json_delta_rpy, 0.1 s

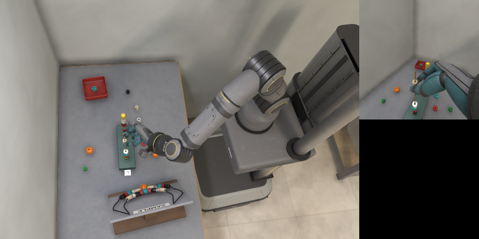R 542 45 949, 67 0 -74, 0 -100 0, 2, tips 14 29 105, 13 49 106, 6 38 53. Base. Camera 570 431 1959, -19 -38 -90, -97 22 11

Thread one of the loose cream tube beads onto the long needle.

{"arm": {"position": {"x": 0.1, "y": -0.1, "z": -16.4}, "grip": 0.00}}
